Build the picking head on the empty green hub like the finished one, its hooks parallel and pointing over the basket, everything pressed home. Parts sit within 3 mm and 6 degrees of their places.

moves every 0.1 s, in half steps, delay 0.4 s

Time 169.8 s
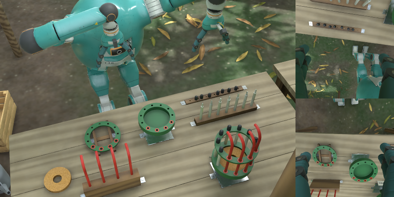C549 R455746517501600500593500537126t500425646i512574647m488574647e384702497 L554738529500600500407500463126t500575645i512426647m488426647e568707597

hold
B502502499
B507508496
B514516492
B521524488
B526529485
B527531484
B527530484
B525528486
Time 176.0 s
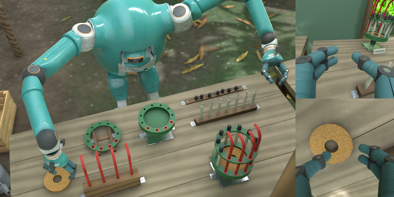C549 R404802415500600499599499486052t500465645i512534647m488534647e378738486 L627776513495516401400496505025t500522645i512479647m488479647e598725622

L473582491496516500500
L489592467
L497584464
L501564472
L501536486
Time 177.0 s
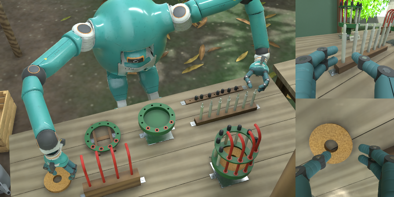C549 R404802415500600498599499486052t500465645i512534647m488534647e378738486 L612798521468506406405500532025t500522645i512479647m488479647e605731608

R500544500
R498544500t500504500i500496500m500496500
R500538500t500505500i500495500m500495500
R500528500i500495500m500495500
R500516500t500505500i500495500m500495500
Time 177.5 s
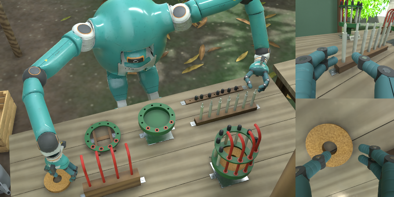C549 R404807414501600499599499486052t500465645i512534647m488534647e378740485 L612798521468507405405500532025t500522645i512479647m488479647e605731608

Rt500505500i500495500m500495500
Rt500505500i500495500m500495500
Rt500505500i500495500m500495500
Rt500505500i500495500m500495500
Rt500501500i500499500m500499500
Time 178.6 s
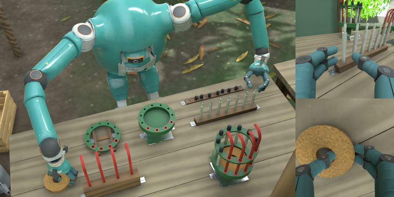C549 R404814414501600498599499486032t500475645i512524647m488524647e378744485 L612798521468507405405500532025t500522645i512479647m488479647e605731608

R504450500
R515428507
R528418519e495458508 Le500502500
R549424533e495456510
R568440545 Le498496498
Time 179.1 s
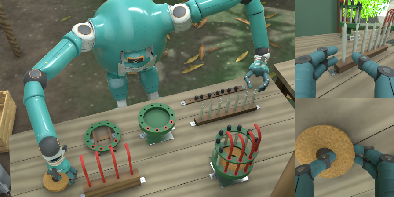C549 R404811414501600498599499485030t500476645i512523646m488523646e378743485 L612798521468507405405500532025t500522645i512479647m488479647e605731608

R581456552
R587464555
R589470555
R591468555 L500500500
R591466557e529480491
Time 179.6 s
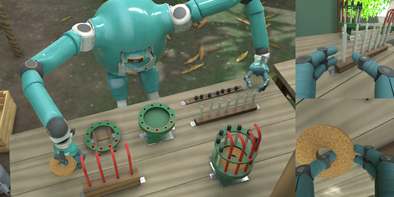C549 R416792422501600498599499485030t500476645i512523646m488523646e377733487 L612798521468507405405500532025t500522645i512479647m488479647e605731608

R591468557e535478489
R589468557e541478488
R589470555
R591474555502498498500
R593478557500494498500
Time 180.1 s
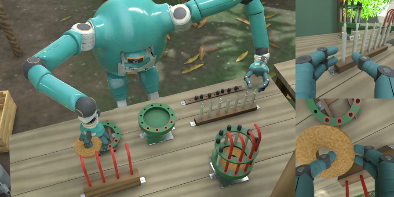C549 R441783437501600498599499486030t500476645i512523646m488523646e381728486 L612798521468507405405500532025t500522645i512479647m488479647e605731607

R591484557500486496500e553488489
R591490557501476492500e551490491
R593496559503470488500e553494491
R593500557501468488500e555500491
R595502557501468488500
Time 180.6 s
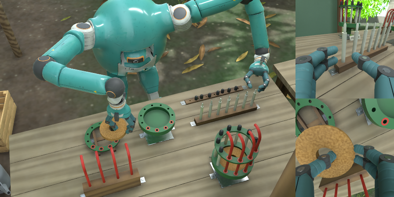C549 R465777453502600498599498489030t500476645i512523646m488523646e394724483 L612798521468507405405500532025t500522645i512479647m488479647e605731607

R591504557501468488500
R580508550501472490500
R568514543501480492500
R553518531501490494500
R538518522e530504501
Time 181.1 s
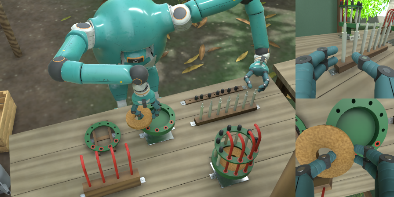C549 R491776468511599501598489516030t500476645i512523646m488523646e409723480 L612798521468507405405500532025t500522645i512479647m488479647e605731607

R519512512
R506504505
hold
hold
R500500500
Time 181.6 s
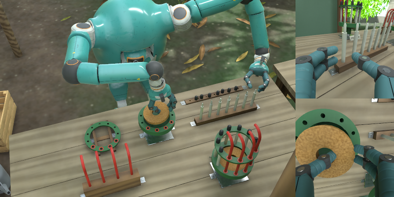C549 R506780477516599503594484529030t500476645i512523646m488523646e421726479 L612798521468507405405500532025t500522645i512479647m488479647e605731607

R500502500
R500510500500498502500
R500520500
R498526500
R496526500
R496522500
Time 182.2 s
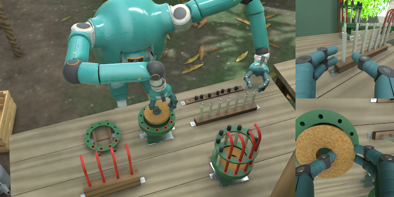C549 R506780478516599503594484528030t500476645i512523646m488523646e422726479 L612798521468507405405500532025t500522645i512479647m488479647e605731607

R496518500
R498514500
R500510500t500511497i500491498m500491498
Rt500504499i500497499m500497499
Rt500499500i500501500m500501500
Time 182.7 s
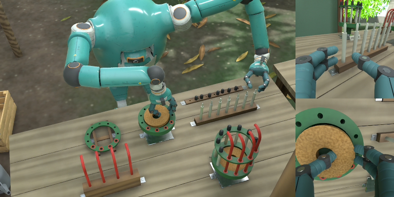C549 R506786478515599503594484529030t500476645i512523646m488523646e422729478 L612798521468507405405500532025t500522645i512479647m488479647e605731607

Rt500498500i500502500m500502500
Rt500497500i500503500m500503500
Rt500496500i500505500m500504500
Rt500492500i500510500m500510500
Ri500510500m500511500
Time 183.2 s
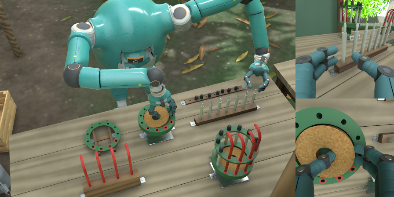C549 R506788478515599503594484529032t500475645i512524646m488524646e422730478 L612798521468507405405500532025t500522645i512479647m488479647e605731607

Ri500506500m500509500
Ri500502500m500503500
Rm500499500
hold
Ri500499500
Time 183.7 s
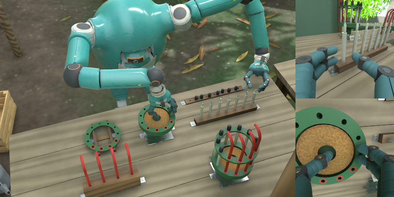C549 R505789478515599503594484529048t500467645i512532646m488532646e422730478 L612798521468507405405500532025t500522645i512479647m488479647e605731607

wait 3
R500494500498500500500e502508498 L500502500e502498496
R500486500e502512498 Le503494490
R500480500e502510498 L500502500e505490484
R500476498e502504500 Le506490478
R500470500e502496502 Le508488475
R500464500e503488506 L500502500e509486471
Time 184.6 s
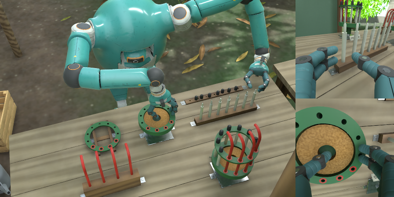C549 R506788477515599503594484529051t500466645i512534646m488535646e422731478 L612798521468507405405500532025t500522645i512479647m488479647e605731607

R500460500e503482508 Le507486469
R500458500498500500500e503476510 Le505488466
R500460500e503474512 L500504500502500500500e503490466
R500456500e503470514 Le501490470
R500456500e502468516 Le499494472
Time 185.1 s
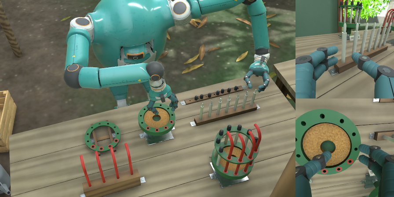C549 R506780477515599502594485529051t500466645i512534646m488535646e422731478 L612798521468507405405500532025t500522645i512479647m488479647e607728602

R500458502e502468518 Le496496478
R500462500e502470520 Le494498483
R500466500e504474522 Le491500487
R500472500e504480522 Le491500491
R500478500e504486520 L500500500e490500495
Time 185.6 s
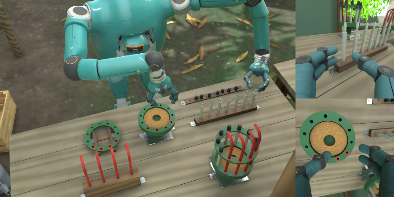C549 R506768477516599502594485529051t500466645i512534646m488534646e423723482 L612798521468507406405500532025t500522645i512479647m488479647e607725593

R500486500e504494516 L500498500e492500499
R500490500502500500500e505500513 Le494498501
R500500500e505510509
R500502500e504512504
hold
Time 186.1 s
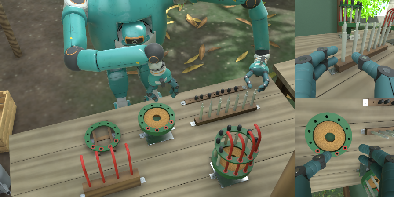C549 R506759477515599502594485529051t500466645i512534646m488534646e424717488 L612798521468507406405500532025t500522645i512479647m488479647e605725590

R500498500500500500500
hold
hold
E506501
E527507
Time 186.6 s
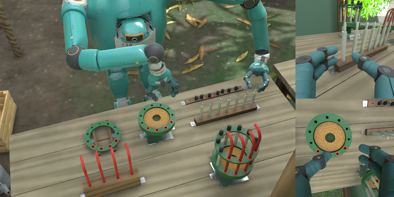C549 R505759477515599503594485529051t500466645i512534646m488534646e425718490 L612798521468507406405500532025t500522645i512479647m488479647e604726590

E559514
E591522
E609526
E608526
E586521
hold
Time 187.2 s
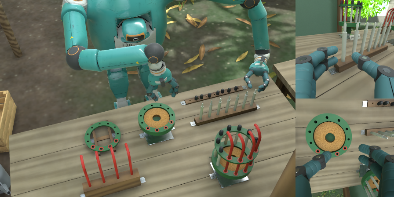C549 R506759477515599503594485529051t500466645i512534646m488534646e425718490 L612798521468507406405500532025t500522645i512479647m488479647e604725590

hold
hold
hold
hold
hold
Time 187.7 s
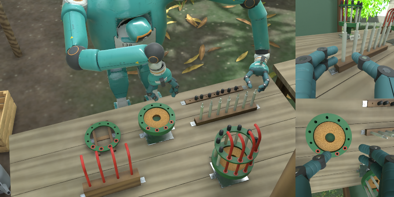C549 R506759477515599503594485529051t500466645i512534646m488534646e425718490 L612798521468507406405500532025t500522645i512479647m488479647e604725590

hold
L494496479498498499500
L487492460e501498498
L484492449e502502501
L485496453t500496500i500504500m500504500e500504500
L487496457t500495500i500505500m500505500
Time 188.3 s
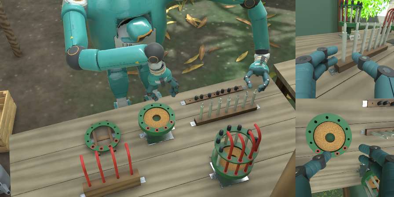C549 R506759477515599503594485529051t500466645i512534646m488534646e425718490 L612798521468507405405500532025t500522645i512479647m488479647e604725590

L489498467i500505500m500505500
L493500481t500495500i500505500m500505500
L498500493t500495500i500505500m500505500
Lt500495500i500505500m500505500
Lt500495500i500505500m500505500
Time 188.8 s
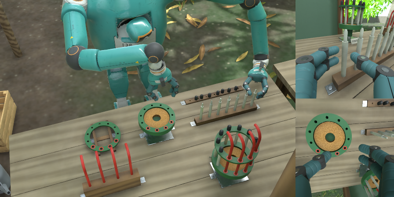C549 R506758477515599503594485529051t500466645i512534646m488534646e425718490 L608796509469507405405500531019t500518645i512482647m488482647e604726589

Lt500501500i500502500m500501500
Lt500493497i500505498m500505498
Lt500486493i500510495m500511495
Lt500480490i500514493m500514493
hold
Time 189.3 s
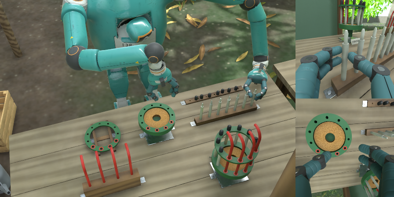C549 R506759477515599503594485529051t500466645i512534646m488534646e425718490 L608796507469507405405501531009t500514646i512488647m488488647e603726588

Lm500514494
R496500499t500504500i500496500m500496500 L500496500
R477500496499500502500m500495500 L500476500
R454500492t500504500i500496500 L497450500
R427500487499500504500t500504500i500495500m500495500 L486432507498500499500
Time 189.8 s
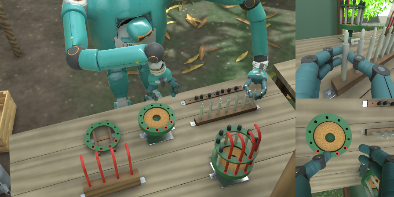C549 R506759477515599503594485529051t500466645i512534646m488534646e425718490 L608796507469507405405501531006t500512645i512489646m488489646e603726588

R408500484499500507500t500502500i500499500m500499500 L468426515
R399500482499502507500t500507499i500495499m500495499 L439440524
R397500482498502506500t500502500i500499500m500499500 L416458530
R397500482498500506500t500507498i500494499m500494499 L401470520
R399500482499500507500t500498501i500500501m500500501 L397474503e498478514
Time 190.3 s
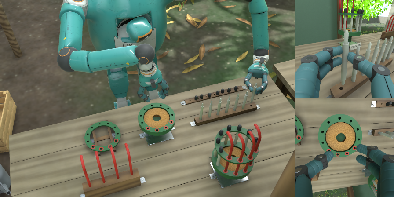C549 R494759475513599502595487529041t500471645i512529646m488529646e417719489 L606785508469506405405501531006t500512645i512489646m488489646e605718593

R398500480499500507500e419488517 L394480485499504502500
R398502480499500507500e419486523 L396484470
R399496482498500506500e423484528 L398482465500504500500
R398510483499500507500e425494528 L397488466502506501500
R402518481499500507500e430496532 L398484465500506500500
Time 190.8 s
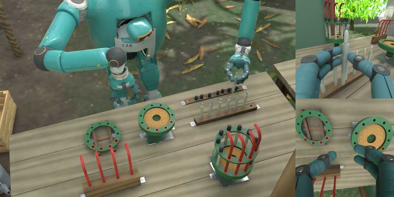C549 R469758471508600500595492529032t500476644i512525646m488525646e394719490 L585776513470507405405501531006t500512645i512489646m488489646e605706604

R411538484500500506500 L398486465
R427558484 L400482463500504500500
R444582488 L400488466
R457592492 L400486463500504500500e480522419
R464596493 L400484463
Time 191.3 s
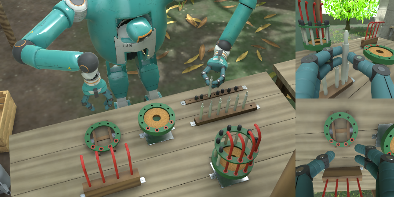C549 R439762466502600499596499529037t500472646i512527647m488527647e373716498 L554771503465506406406501535006t500512645i512489646m488489646e605709594

R470598492 L398484465500504500500
R473594495 L400486466
R479576497 L398490465500502500500e449522406
R484552497 L398494465e439522405
R491528498 L397496463e431524408
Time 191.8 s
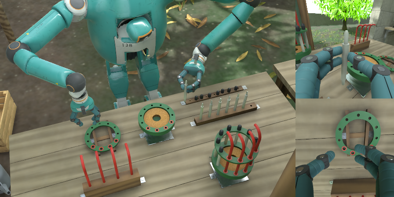C549 R425784463501600499596499529037t500472646i512527647m488527647e363723504 L526767494462507408407500538006t500512645i512489646m488489646e600715575

L401498462e426526417
L410504451e427524429
L425510443e432520441
L448510444e448512460
L471510454
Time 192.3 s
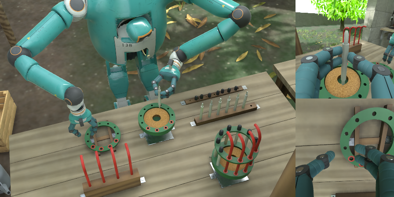C549 R421800462501600499596499529037t500472646i512527647m488527647e361730507 L498765484461507408408500539006t500512645i512489646m488489646e586721551

L490504472
R499502502
hold
hold
L497510495
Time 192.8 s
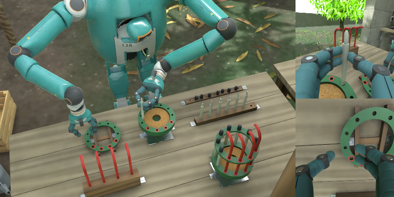C549 R421799462501600498596499529037t500472646i512527647m488527647e361730507 L483767471461506408408500539006t500512645i512489646m488489646e570726537

L492518491501500498500
L492524493
L498522499
L502514501
hold
hold
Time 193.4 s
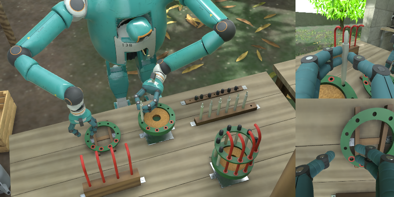C549 R421799462501600499596499529037t500472646i512527647m488527647e361730507 L482769469461507408408500539006t500512645i512489646m488489646e568728536

L500514500t500473484i500520490m500521490
L500526500t500466477i500527485m500527485
L500530500503500500500t500465477m500528485e494514498
L500524500t500466477e494506498
L503528500504500498500m500528484
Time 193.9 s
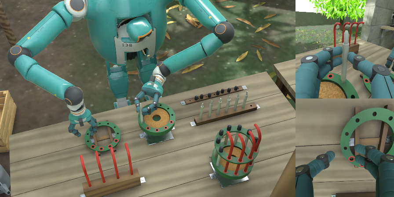C549 R421799462501600499596499529037t500472646i512527647m488527647e361730507 L482772469461507408408501539006t500512645i512489646m488489646e568730536

L503534503507500498500
L503534503
L505530504
L505520504
R501498496 L506510502503500500500
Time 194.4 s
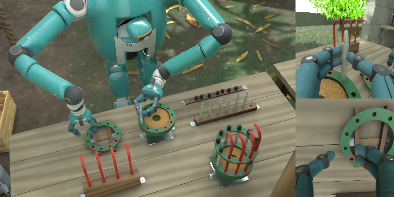C549 R421799462501600498596499529037t500472646i512527647m488527647e361730507 L482776469461507408408501539005t500511644i512489646m488489646e566732536

L506500502
L503492503
L504490501500500500500
hold
hold
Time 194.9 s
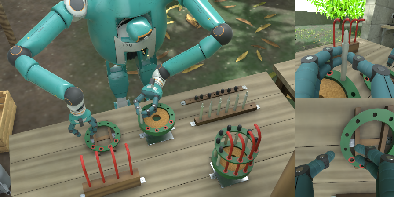C549 R421800462501600499596499529037t500472646i512527647m488527647e361731507 L482776469461507408408500539005t500511644i512489646m488489646e567732536

L497496500
hold
L497502500
L498508499t500473484i500522489m500522489
Lt500490496i500508497m500508497
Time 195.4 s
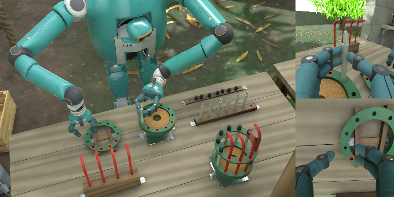C549 R421799462501600499596499529037t500472646i512527647m488527647e361730507 L483775469461508408408500539005t500511644i512489646m488489646e568732537

L500502500t500501500i500499500m500499500
Lt500502500i500498500m500498500
Lt500503500i500497500m500497500
Li500497500
Lt500502500m500498500
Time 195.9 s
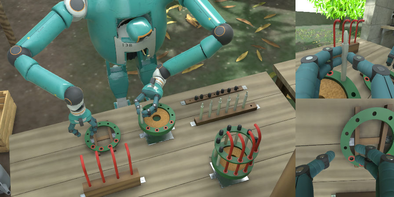C549 R421799462501600498596499529037t500472646i512527647m488527647e361730507 L482775469461507408408500539005t500511644i512489646m488489646e567732537

Li500498500m500498500
L502502504t500504500i500496500m500496500
L510502522t500506500i500495500m500495500e509496505
L523502541
L545502555m500497500
L568508559500498500500t500502501e558496546
L586510551e565488554
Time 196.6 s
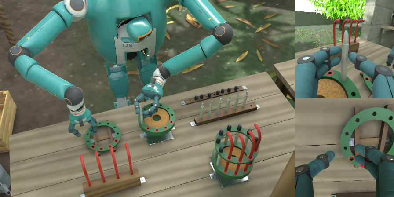C549 R421799462501600499596499529037t500472646i512527647m488527647e361730507 L482775469461507408408500539015t500516645i512484646m488484646e567732537

L592514540500498500500e565486562
L596514536e563484568
L596514536e559480570
L598516537500498500500e553480570
L598514537e546478572
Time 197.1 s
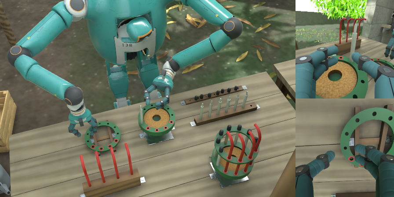C549 R421799462501600499596499529037t500472646i512527647m488527647e361730507 L496777482462507408408500538025t500522645i512480646m488479646e580730546

L596512536500498500500e539476571
L597512534e533476569
L596516536500498500500e527478566
L597514534e523478562
L597512534500498500500e517478557
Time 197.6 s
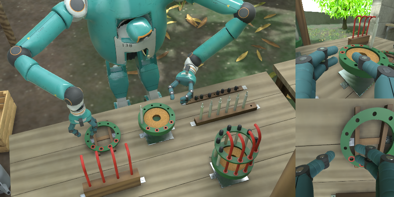C549 R421799462501600499596499529037t500472646i512527647m488527647e361730507 L523781492463508407407500537026t500522646i512479646m488479646e595725565

L596516536500498500500e514484552
L596512536e510484546
L595516534500498500500e509492548
L597514534500496500500e508496549
L599512536e506496539
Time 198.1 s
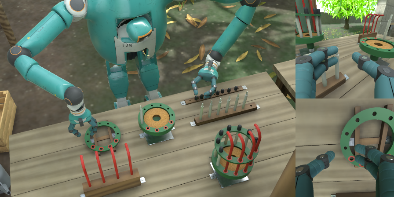C549 R421800462501600499596499529037t500472646i512527647m488527647e361730507 L549785501465508407406501535026t500522646i512479646m488479646e603718582

L596514536e503498524
L596514533500498500500e501504514
L595520525498496499500e500514503
L589530511e499528489
L560536492e497538476
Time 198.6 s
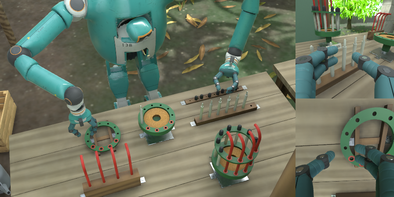C549 R421799462501600499596499529037t500472646i512527647m488527647e361730507 L576788511467507406406501533026t500522646i512479646m488479646e605716595

L534526476e495534475
L513516482e496520480
L502508494
L501500498500498500500
L500500500
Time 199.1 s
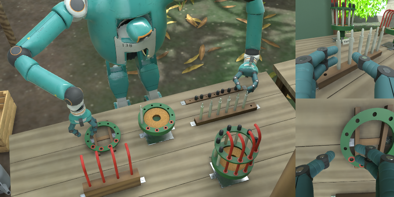C549 R421800462501600499596499529037t500472646i512527647m488527647e361730507 L599794515468507406405501532026t500522646i512479646m488479646e605721594

L498500496
L494500479
L487500463502498501500t500495500i500504500m500504500
L487500457i500505500
L489500464t500494500m500504500
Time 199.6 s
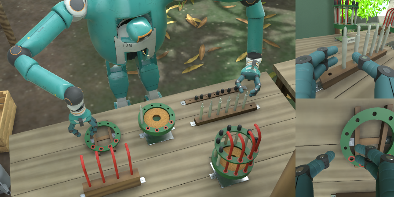C549 R421799462501600499596499529037t500472646i512527647m488527647e361730507 L601797513469507405405501532026t500522646i512479646m488479646e604723592

L494500479t500494500i500505500m500504500
Lt500495500i500505500m500504500
Lt500495500i500505500m500504500
Lt500495500i500505500m500505500
Lt500499500i500500499m500505500
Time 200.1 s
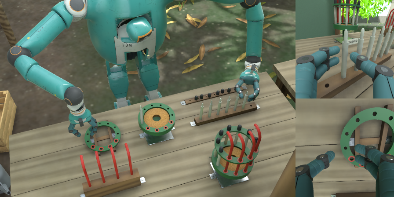C549 R421799462501600499596499529037t500472646i512527647m488527647e361730507 L598796505469507405405500531017t500518646i512483646m488483646e604724588

Lt500496498i500503499m500502499
Lt500488495i500508497m500507497
Lt500481491i500514495m500511495
Lt500480490i500515494m500514494
Li500516493
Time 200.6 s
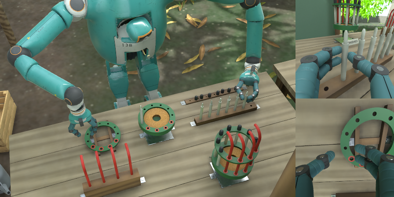C549 R421799462501600499596499529037t500472646i512527647m488527647e361730507 L598796504469507405405501531009t500513647i512487647m488487647e604724588

L500496500m500514494
L500476500
L497450500
L485430508
L469426518
